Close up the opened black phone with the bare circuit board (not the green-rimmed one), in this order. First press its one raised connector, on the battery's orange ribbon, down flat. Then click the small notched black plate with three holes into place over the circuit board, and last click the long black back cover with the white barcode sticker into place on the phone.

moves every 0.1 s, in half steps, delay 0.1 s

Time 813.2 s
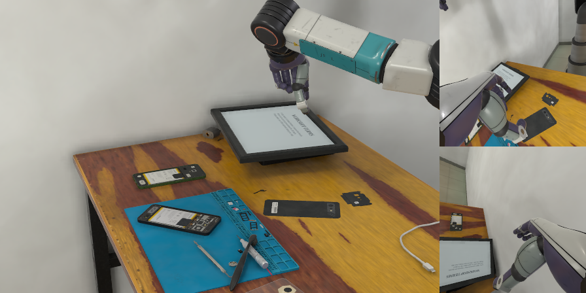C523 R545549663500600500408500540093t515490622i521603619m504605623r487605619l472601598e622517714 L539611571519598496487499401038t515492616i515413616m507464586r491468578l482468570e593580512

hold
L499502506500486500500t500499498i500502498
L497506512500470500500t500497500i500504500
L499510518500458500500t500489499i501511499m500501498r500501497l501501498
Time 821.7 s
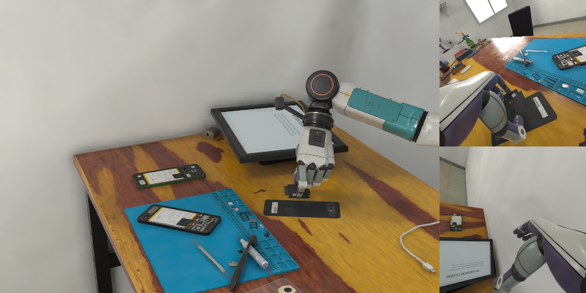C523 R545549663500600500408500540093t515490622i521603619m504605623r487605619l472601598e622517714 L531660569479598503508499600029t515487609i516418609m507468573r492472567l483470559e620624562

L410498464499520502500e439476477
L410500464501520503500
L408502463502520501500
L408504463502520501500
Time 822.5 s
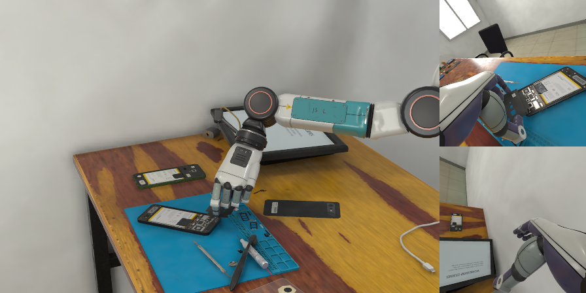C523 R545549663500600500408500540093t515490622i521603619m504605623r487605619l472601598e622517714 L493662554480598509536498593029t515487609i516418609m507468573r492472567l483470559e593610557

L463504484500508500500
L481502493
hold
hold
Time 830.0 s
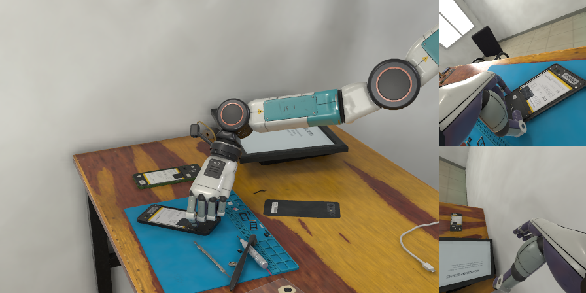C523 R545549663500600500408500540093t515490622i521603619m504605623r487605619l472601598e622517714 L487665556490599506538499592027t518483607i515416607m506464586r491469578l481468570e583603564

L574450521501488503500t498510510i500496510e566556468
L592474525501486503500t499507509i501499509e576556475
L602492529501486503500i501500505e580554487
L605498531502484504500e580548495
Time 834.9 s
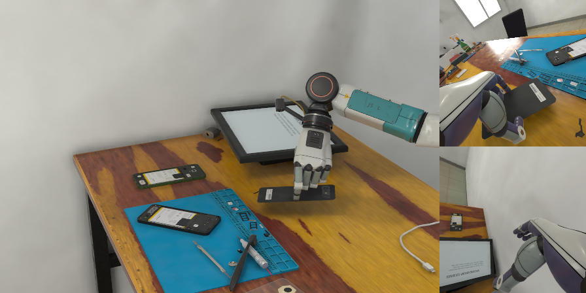C523 R545549663500600500408500540093t515490622i521603619m504605623r487605619l472601598e622517714 L536661573481598503512499599032t515488611i515414612m506467574r492472568l483469559e623625563

L456478488501506503500e464488490
L435468484501508503500e449482488
L424462480501510503500e441478490
L416458477502512504500e436474490
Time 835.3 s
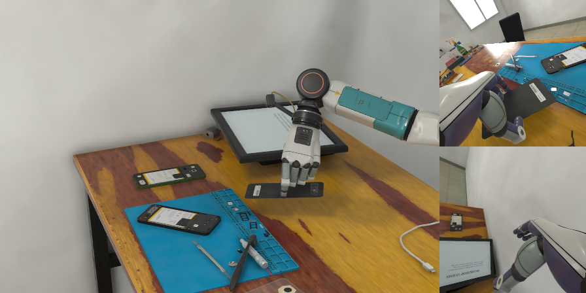C523 R545549663500600500408500540093t515490622i521603619m504605623r487605619l472601598e622517714 L525656570480598504516499599032t515488611i515414612m506467574r492472568l483469559e613622561

L412458475502512504500
L411460477502512504500
L408462478502512504500
L410464476501512505500
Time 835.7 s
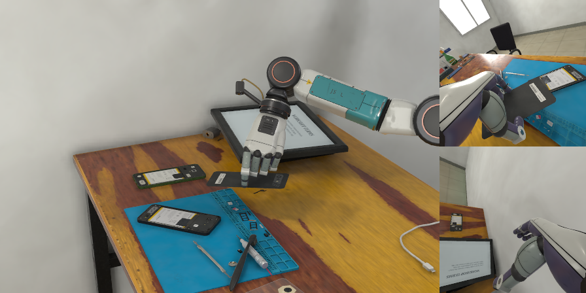C523 R545549663500600500408500540093t515490622i521603619m504605623r487605619l472601598e622517714 L505647565478597508525498597032t515488611i515414612m506467574r492472568l483469559e598614560

L410466476501512505500
L414468476502512504500
L419472479502512504500
L431478482500510504500
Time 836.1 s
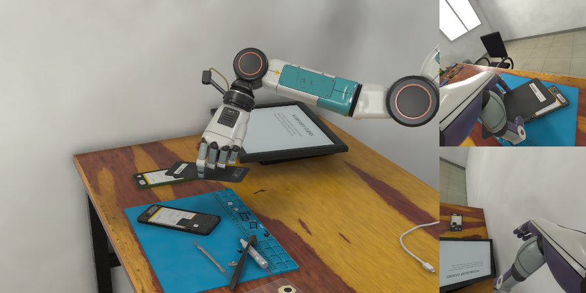C523 R545549663500600500408500540093t515490622i521603619m504605623r487605619l472601598e622517714 L485640560477597511534497594032t515488611i515414612m506467574r492472568l483469559e584603561

L447482487501508503500
L472490492501504503500
L492496498
hold
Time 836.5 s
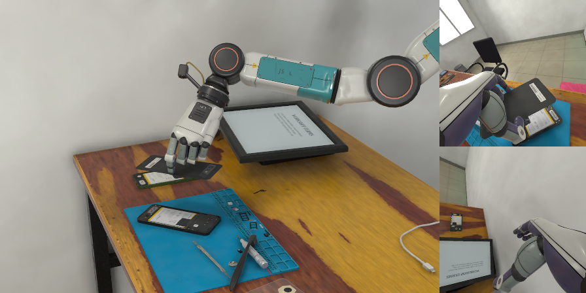C523 R545549663500600500408500540093t515490622i521603619m504605623r487605619l472601598e622517714 L476638558476596513539498592032t515488611i515414612m506467574r492472568l483469559e579598561

hold
hold
hold
R502504501 L500504500
R500516500e499516502 L500516500e500518507
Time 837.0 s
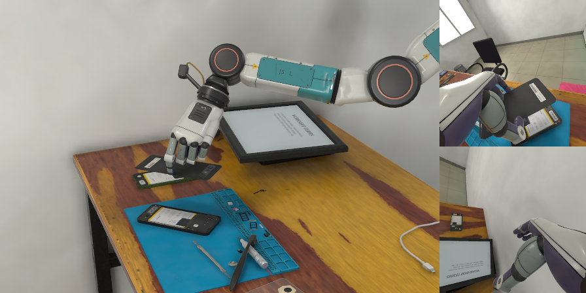C523 R545549663500600500408500540093t515490622i521603619m504605623r487605619l472601598e622517714 L476638558475596512539498592032t515488611i515414612m506467574r492472568l483469559e579598562

R500532500e497534501 L500532500e502540513
R500546500e496546502 L502546501e502552515
R500552500e497548505 L500552500e503552518
R502548501e495546504 L500548500e501550517
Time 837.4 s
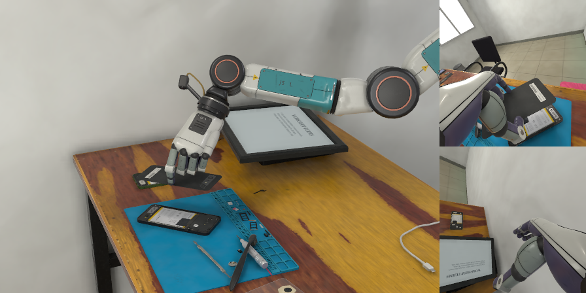C523 R545557663500600500408500540093t515490622i521603619m504605623r487605619l472601598e622526715 L476646558476596513539498592032t515488611i515415612m506467574r492472568l483469559e580608565

R502542501e495544504 L500542500e502548513
R500536500e496540502 L500536500e500546512
R501536498e495540501 L503536499e500546512
R503534499e496538502 L503534499e501546514
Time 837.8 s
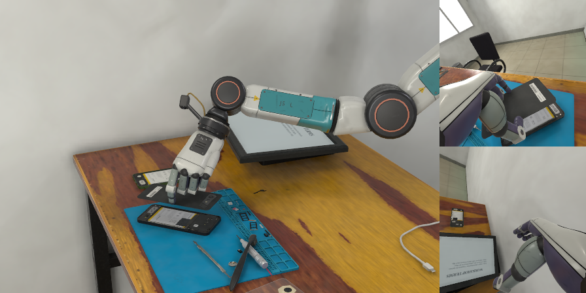C523 R545567663500600500408500540093t515490622i521603619m504605623r487605619l472601598e621535716 L476656558475596513539498592032t515488611i515415612m506467574r492472568l483469559e580619568

R503526499e496534502 L500526500e500546516
Re497520501 Le498530515
hold
hold
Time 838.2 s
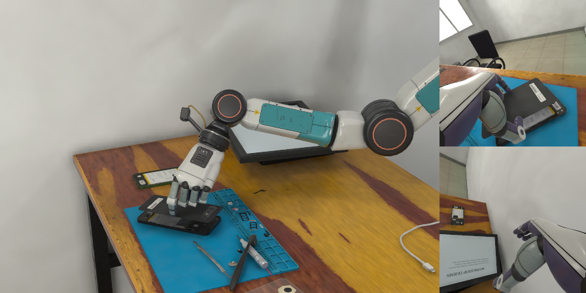C523 R545571663500600500408500540093t515490622i521603619m504605623r487605619l472601598e620540716 L475660558475596513539498592032t515488611i515415612m506467574r492472568l483469559e580625570

L503500499
hold
Lt501494499i500507500m500500499r500499498
L500508507
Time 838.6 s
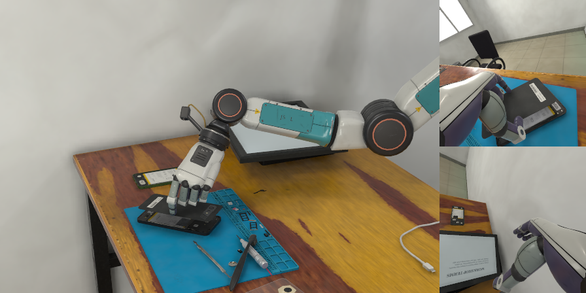C523 R545571663500600500408500540093t515490622i521603619m504605623r487605619l472601598e620540716 L476660558475596512539498592032t515488611i515415612m506467573r492472568l483469559e580625570

L497516517
L495522520
L496524519r500500497
L497520512
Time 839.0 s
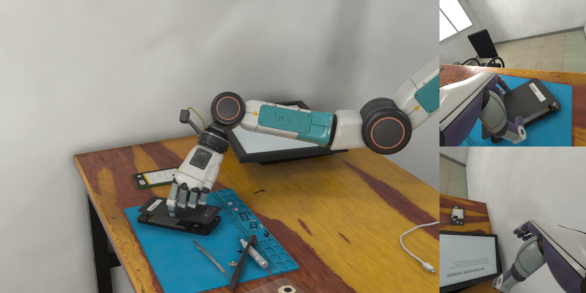C523 R545571663500600500408500540093t515490622i521603619m504605623r487605619l472601598e620540716 L475664561476596512539498592032t515488611i515415613m507467573r492471567l483469559e579624572

L500516504
L500510500
hold
hold
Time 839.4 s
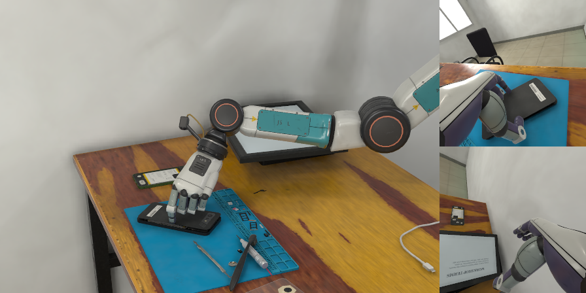C523 R545571663500600500408500540093t515490622i521603619m504605623r487605619l472601598e620540716 L474667562475596512539498592032t515488611i515415613m507467573r492471567l483469559e579624573

hold
L503502499499502502500
L503506499498504503500
hold
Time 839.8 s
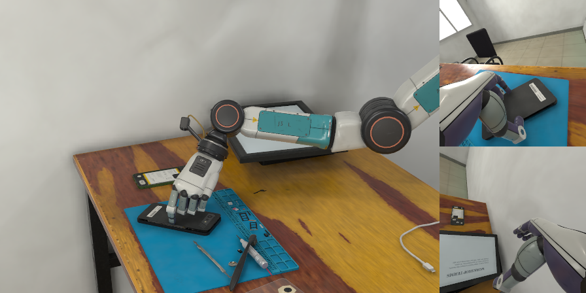C523 R545571663500600500408500540093t515490622i521603619m504605623r487605619l472601598e620540716 L475668562474596512540499592032t515488611i515415613m507467573r492471567l483469559e580625572

L500502500t500496499i501505500r500500498
Lt500498500i500502500r500500499l500500501
Lt500500501i500500501r500500501l499500500
Lt500501502i500499502r499500500l501500500
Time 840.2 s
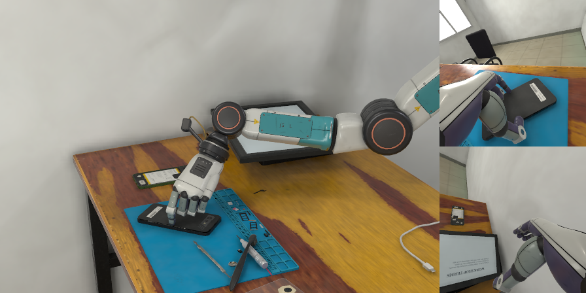C523 R545571663500600500408500540093t515490622i521603619m504605623r487605619l472601598e620540716 L475668562474596512540499592032t515488611i515415613m507467573r492471567l483469559e580625572

Lt500502502r500500499l501500500
Lt500502502i500498502r500500499
hold
hold
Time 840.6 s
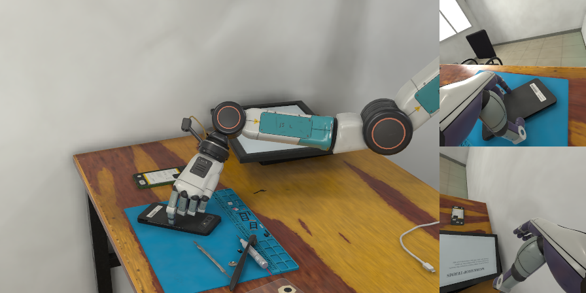C523 R545571663500600500408500540093t515490622i521603619m504605623r487605619l472601598e620540716 L475668562474596512540500592034t515490614i515415615m507467573r492471567l483469558e580625572

L500502500i500497501
L500498500
L500494500
L500490500i500497500
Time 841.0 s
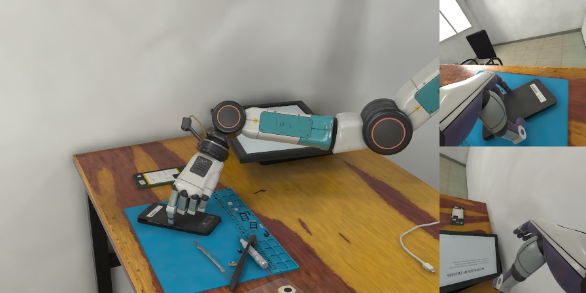C523 R545571663500600500408500540093t515490622i521603619m504605623r487605619l472601598e620540716 L475667562474596512540500592035t516490614i515413616m507467573r492471567l483469558e580625572

L500488500499500497500t500499497i500501498m500497514r499498511l499498512
L497494498497498486500t500495493i500506492
L493504496493498477500t500495494i501509490r499498508
L495504497494500482500t501495496i501505493
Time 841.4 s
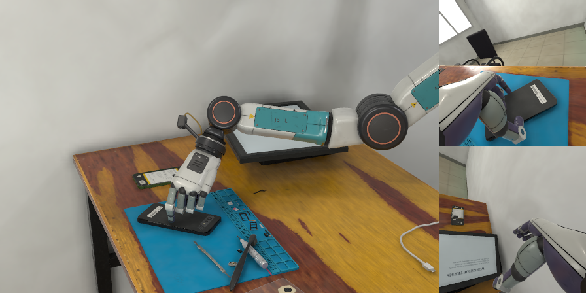C523 R545571663500600500408500540093t515490622i521603619m504605623r487605619l472601598e620540716 L474667561483598509539498592029t515486608i515419609m507464586r491469578l482468569e575620574

Lt501495498i501505496
L501498498t500498500i500501500l500500501
Lt500496499i500504499m500501497r500501497l501501499
Lt500498499i500501499m500499500r500500499l500500501
Li500500499l500500501
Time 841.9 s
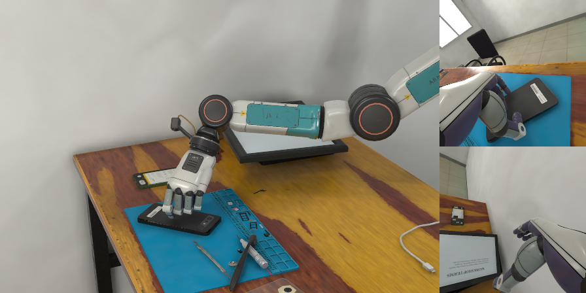C523 R545571663500600500408500540093t515490622i521603619m504605623r487605619l472601598e620540716 L474667561486599508539498592022t516481606i516423606m507465585r491469577l482468569e574618574

L500500500i500500499r500500501
L500506500500504500500i500501500
L500510500500508500500i500501500
L502512501
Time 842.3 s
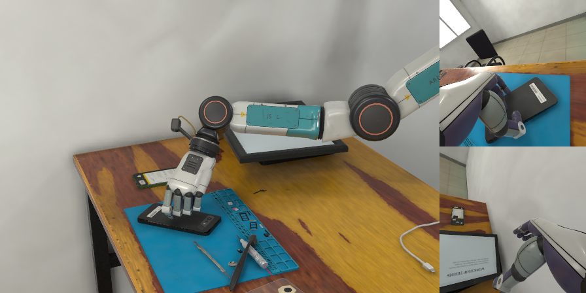C523 R545571663500600500408500540093t515490622i521603619m504605623r487605619l472601598e620540716 L474668561486599508542498591021t516480606i516424605m507463586r491469579l482468570e574618573

L502510501500502500500r500500499
L499508502
L500504500
L502504501500492500500
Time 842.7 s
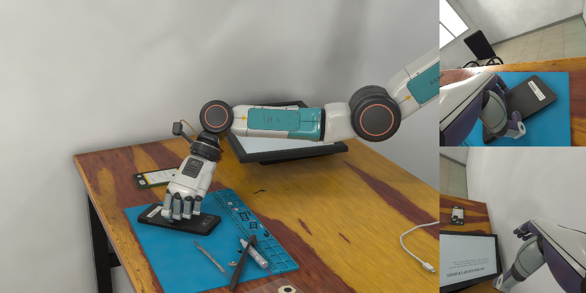C523 R546571663500600500408500540093t515490622i521603619m504605623r487605619l472601598e620540716 L474670561486599508543498590021t516480605i517424605m507463586r491469578l482468570e574618573

L502504501500488500500
L502504501500492500500
Lt501501500
hold
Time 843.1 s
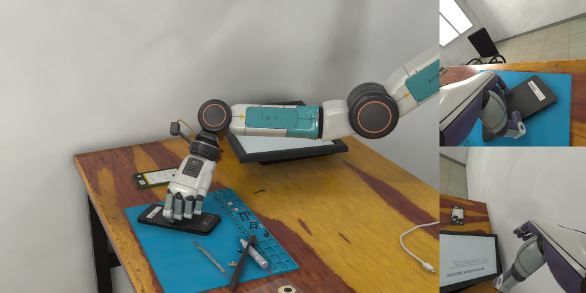C523 R545571663500600500408500540093t515490622i521603619m504605623r487605619l472601598e620540716 L474670561485599508538498593021t516480605i517424605m507463586r491469578l482468570e573617574

Li500500501
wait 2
L500506500
L500510500
L502512501501498498500
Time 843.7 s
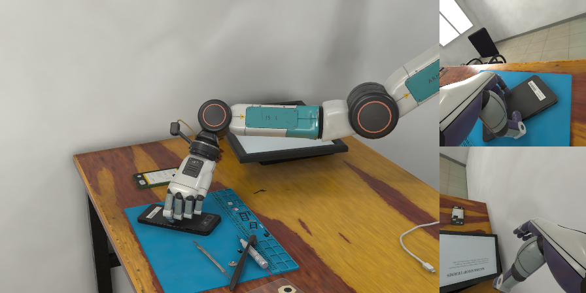C523 R546571663500600500408500540093t515490622i521603619m504605623r487605619l472601598e620540716 L474670561485599507538499593021t516480605i517424605m507463586r491469578l482468570e573617574

L502516501
L502520501i500499501
L502524501
hold
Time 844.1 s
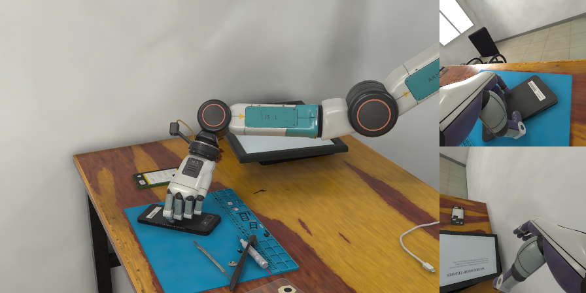C523 R546571663500600500408500540093t515490622i521603619m504605623r487605619l472601598e620540716 L474670561485599508537498593021t516480605i517424605m507463586r491469578l482468570e573616574

hold
hold
L503524499t502501501
L503526499
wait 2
Li500498502
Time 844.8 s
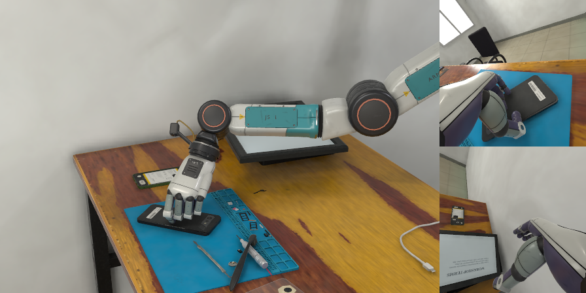C523 R546571663500600500408500540093t515490622i521603619m504605623r487605619l472601598e620540716 L474670561485599508537498593021t516480605i517424605m507463586r491469578l482468570e573616574

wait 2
L502502501i499498502
L504476500t502503502i499496502
L512442503t499506502i498492504
L526418507t498508505i499492507
